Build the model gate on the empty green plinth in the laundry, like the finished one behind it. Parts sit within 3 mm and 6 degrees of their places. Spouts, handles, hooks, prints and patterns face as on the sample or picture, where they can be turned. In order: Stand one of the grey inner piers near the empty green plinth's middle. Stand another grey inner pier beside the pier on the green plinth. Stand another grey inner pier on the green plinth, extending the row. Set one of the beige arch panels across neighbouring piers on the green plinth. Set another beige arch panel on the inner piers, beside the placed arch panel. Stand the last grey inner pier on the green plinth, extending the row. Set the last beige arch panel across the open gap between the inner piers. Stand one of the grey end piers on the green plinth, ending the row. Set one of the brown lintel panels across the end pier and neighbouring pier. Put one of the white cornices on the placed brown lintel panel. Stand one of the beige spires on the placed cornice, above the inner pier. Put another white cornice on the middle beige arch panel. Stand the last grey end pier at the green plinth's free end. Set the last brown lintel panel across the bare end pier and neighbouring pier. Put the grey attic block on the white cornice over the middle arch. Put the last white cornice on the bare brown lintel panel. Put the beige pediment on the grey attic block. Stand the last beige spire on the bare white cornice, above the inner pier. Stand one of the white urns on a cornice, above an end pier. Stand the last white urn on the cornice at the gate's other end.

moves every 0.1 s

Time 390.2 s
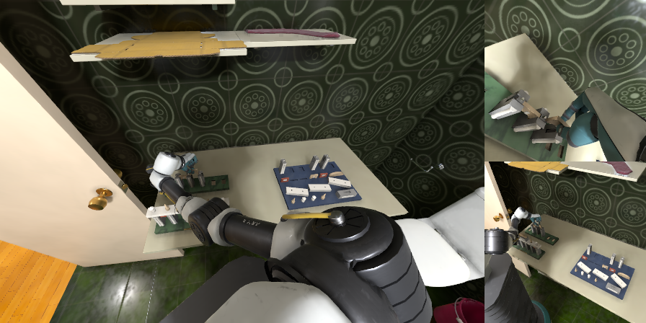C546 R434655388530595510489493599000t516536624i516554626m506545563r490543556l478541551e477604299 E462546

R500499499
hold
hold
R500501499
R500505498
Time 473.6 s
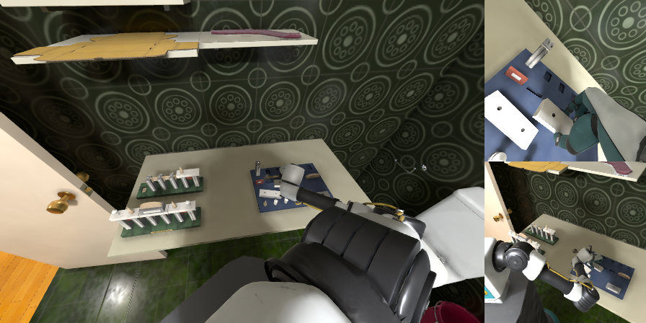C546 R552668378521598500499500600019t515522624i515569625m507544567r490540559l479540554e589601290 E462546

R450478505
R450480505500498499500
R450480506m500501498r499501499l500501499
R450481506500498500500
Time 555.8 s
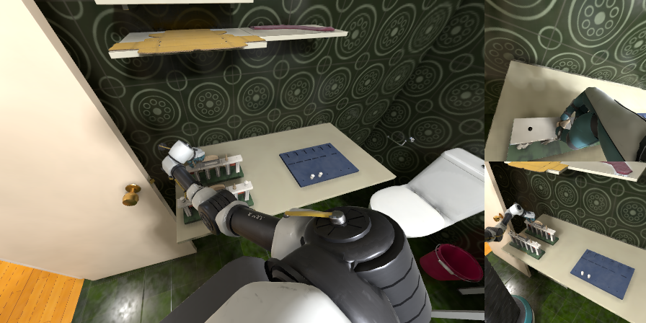C546 R434654397487599504523499597005t515532624i516559626m507545565r490542558l479541553e482605305 E462546

hold
R501499498
hold
hold
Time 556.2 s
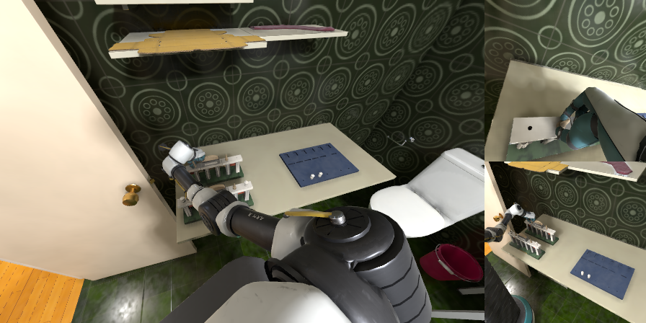C546 R434654397487599504523499597005t515532624i516559626m507545566r490542559l479540553e482605305 E462546

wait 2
R500499499t500504499i500496499l500500501
Rt500501500i500499500l500500501
R500499499t500499500i500501500l500500499
R500498499t500497500i500503500l500500499
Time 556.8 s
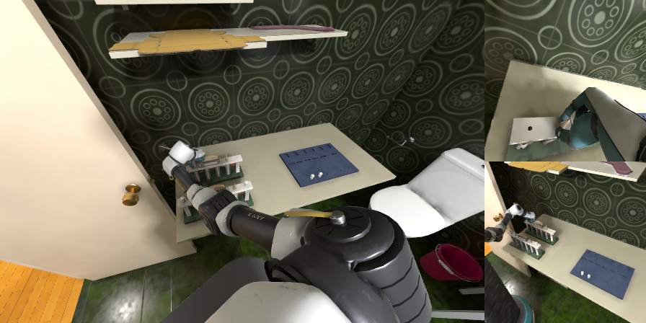C546 R434654398487599504523499597007t515530624i516560626m507545566r490542559l478540553e482605305 E462546

R500496498t500495500i500505500
R500489498t500493500i499509499m500500502r500499503l500500502
R500481498t500497500i499506499r500498503
R500472499t499500500r500498504l501499505
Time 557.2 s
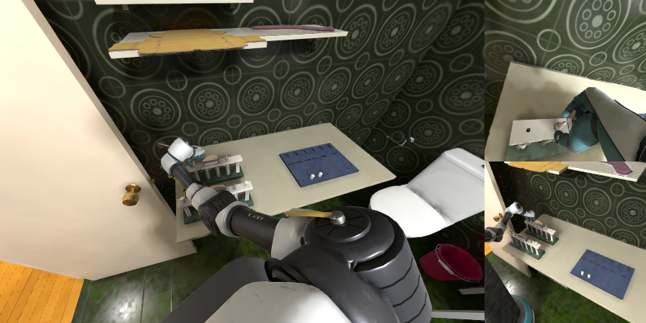C546 R435650397487599504523499597016t515525624i515567625m507545568r490541561l478540554e482605305 E462546

R502467498t500499500i500503500m499500502r500499503
R510467496i500502500l500499504
R522472493m500500502r500500502l500500502
R537484489500500499500m500500502
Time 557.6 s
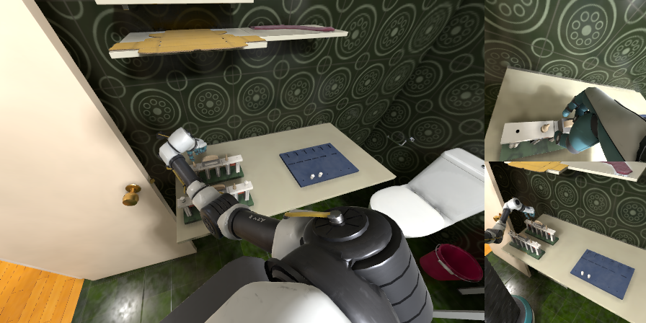C546 R441637396487599504523499597018t515524624i515570625m506544570r490539565l479539559e483607304 E462546

R548495487m500500502
R554503487499500498500m500500502r500501501
R554506490m500500502
R554508493
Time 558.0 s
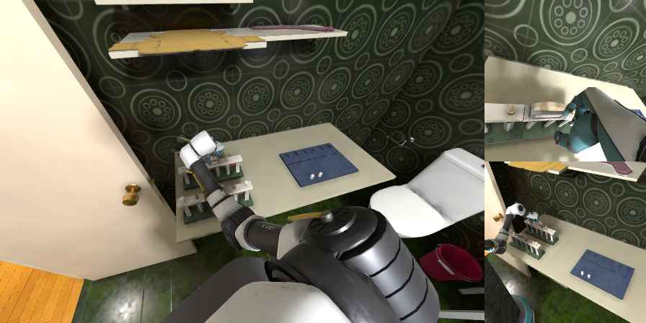C546 R463639391488599503523499597018t515524624i515570625m506544573r490540566l479539559e496618300 E462546

R553508497499500499500m500500502
R554508499499500498500
R554507500m500499501
R554507501500500498500
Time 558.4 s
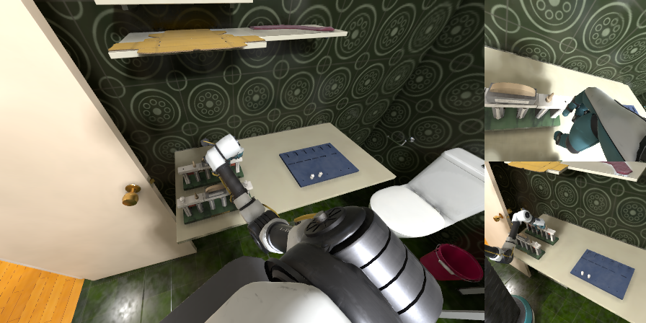C546 R486643391490599503523500597018t515524624i515570625m506544574r490540566l479539559e516625300 E462546

R554507502
R554508503
R554508504500500499500
R554507505499500498500
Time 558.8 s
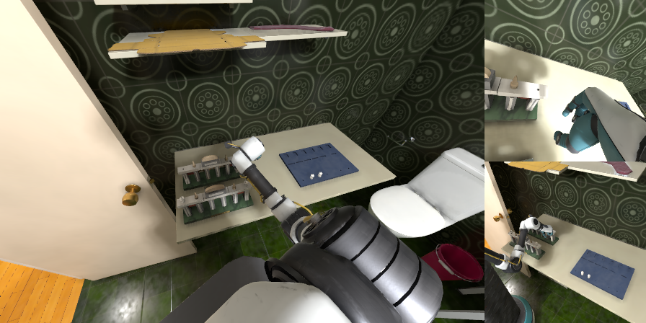C546 R506647393492600503522499597018t515524624i515570625m506543574r490540566l479539559e542624301 E462546

R553507505
R554507505
R553507505500500499500
R553507506500500498500
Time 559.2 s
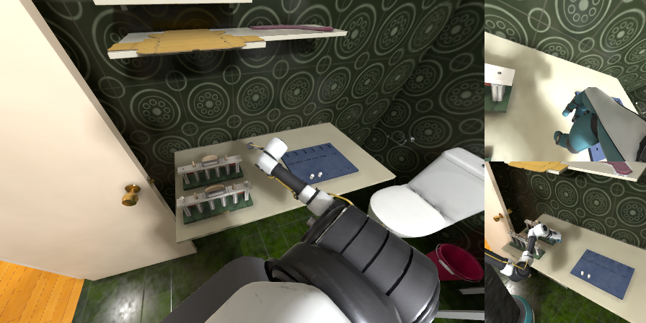C546 R528651395493600501522500597018t515524624i515570625m506543574r490540566l479539559e569613302 E462546

R552507506
R553507506500501499500
R553507506500501499500
R553507506500500498500
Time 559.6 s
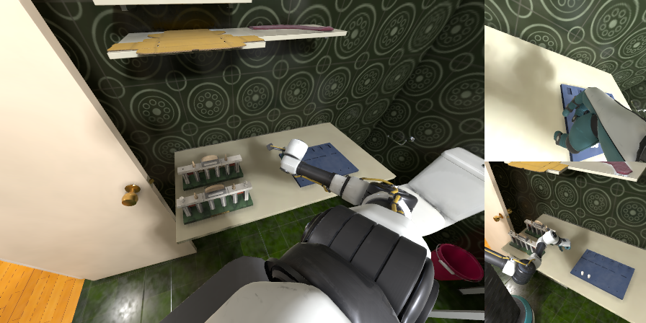C546 R553655398495600501523500597018t515524624i515570625m506543574r490540566l479539559e588593303 E462546

R554507505
R554507505500500499500
R553507505500500499500
R553507504500500498500
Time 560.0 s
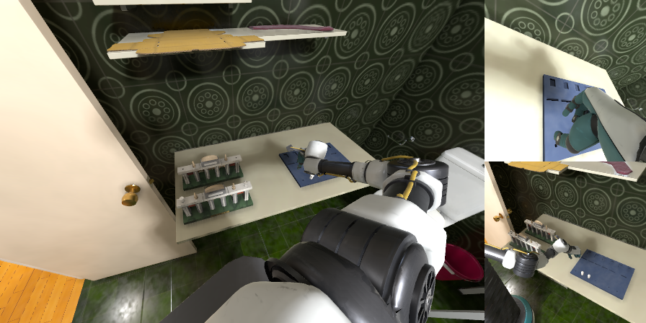C546 R576659401497600501523500597018t515524624i515570625m506543574r490540566l479539559e595573307 E462546

R554507503
R554507501500500498500
R554508501
R551513500500500498500
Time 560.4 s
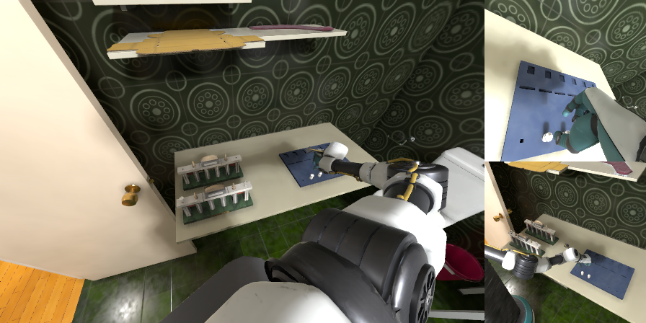C546 R599663402499600501523500597018t515524624i515570625m506543574r490540566l479539559e595575306 E462546

R546519499
R530526498
R513528498
R502524498
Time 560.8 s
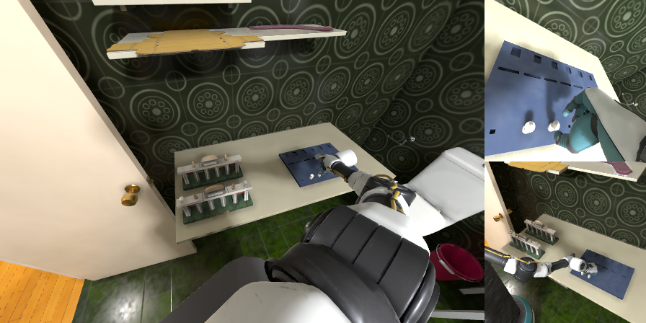C546 R611674402499600500523500597018t515524624i515570625m506543574r490540566l479539559e587591306 E462546

R498517499
R497508498
hold
R498497498
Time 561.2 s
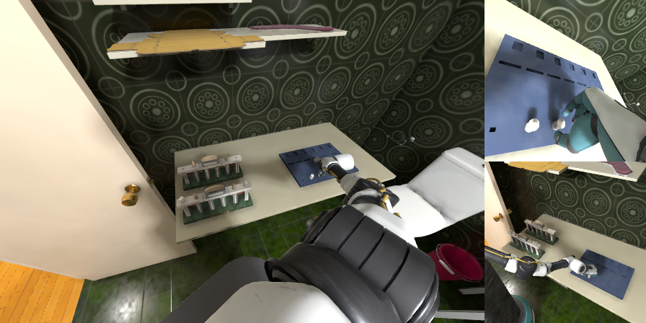C546 R611678402500600500523500597018t515524624i515570625m506543574r490540566l479539559e582596308 E462546

hold
hold
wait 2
R497496497
R496496497
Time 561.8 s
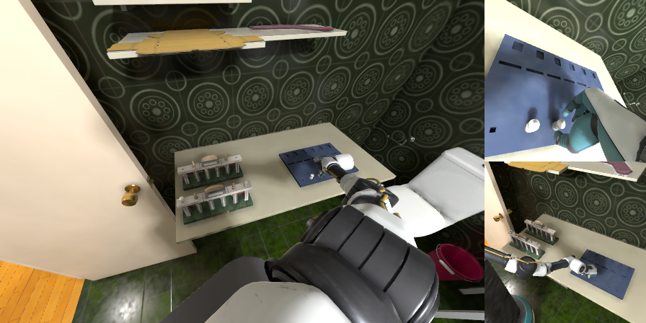C546 R611678402500600501523500597018t515524624i515570625m506543574r490540566l479539559e582596308 E462546

R496496497
hold
hold
R498498498t500502500i500498500
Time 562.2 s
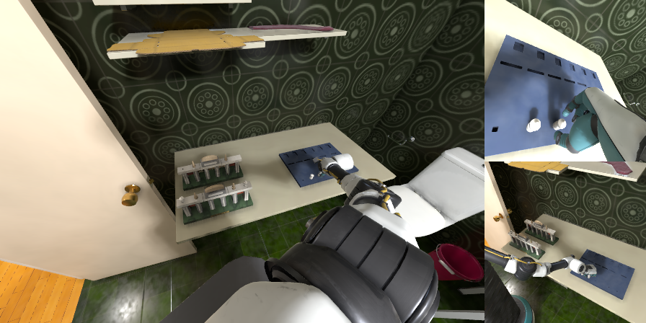C546 R610678402500600501523500597018t515524624i515570625m506543574r490540566l479539559e582596308 E462546

R499499499t500505500i500495500
Rt500505500
R498498498t500505500i500495500
Rt500504500i500495500
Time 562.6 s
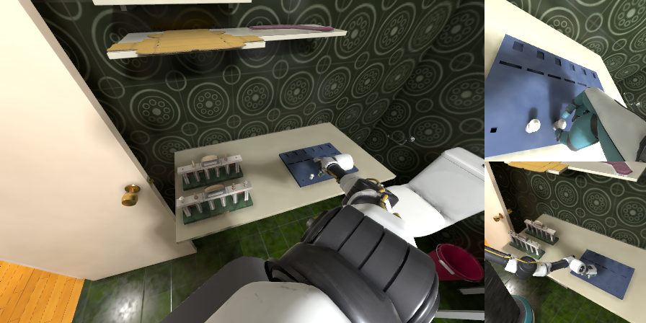C546 R611679402500600501523500597010t515529624i515565625m506543574r490540566l479539559e581596308 E462546

Rt500504500i500495500
Rt500504500i501495500
Rt500502499i500497499
R498493498t500506498i501493498m500500498r500500499l500500499
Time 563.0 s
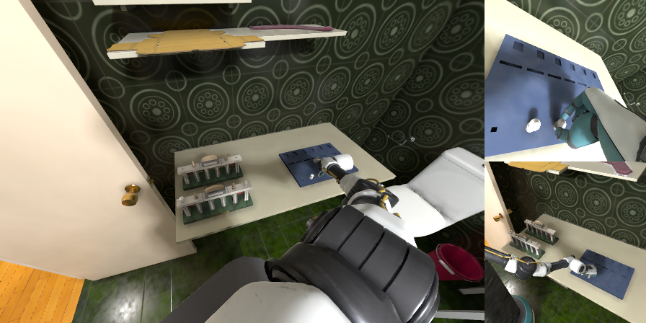C546 R611679402500600501523499597006t515531625i516562626m506543574r490540566l479539559e581596308 E462546

R497487498t501511496i502489496m500500497r500500497l500500497
R495480498t501512497m500500497l501500497
R490475499500499500500i502489497m500500497r500500497
R477471500500497500500m500500497r500500497l501501498
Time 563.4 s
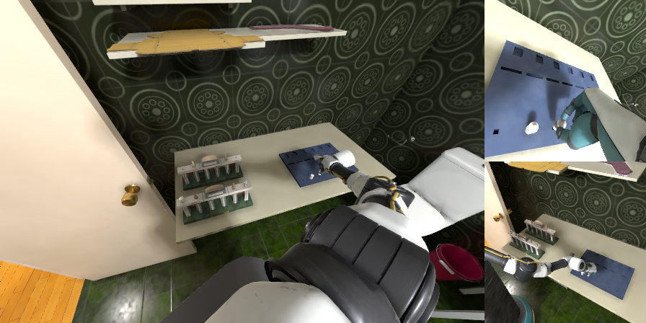C546 R609672402500600501522499598005t515532624i516561625m507543571r490540563l479539556e588590305 E462546

R462470501500496500500t502511497m500500497l500500498
R452474501499495500500i501489496m500500497r500500497l500500498
R448477502499494500500m500500497l500500498
R447480503500494500500m500500497r500500497l500501498
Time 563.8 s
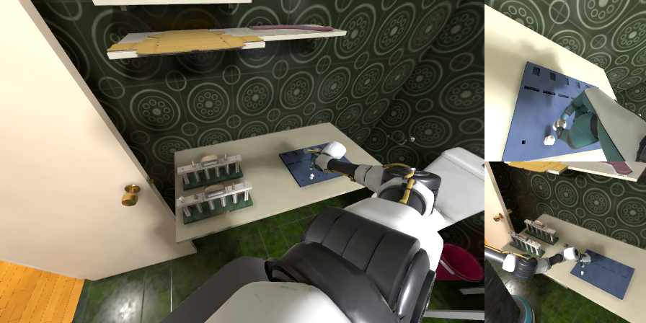C546 R592662404500600500515500599005t515532624i516560625m507544567r491540560l479540554e594579306 E462546

R446482503500494501500
R446484502500493501500m500501498r499501498l500501498
R446485502500493500500
R446486503500493500500
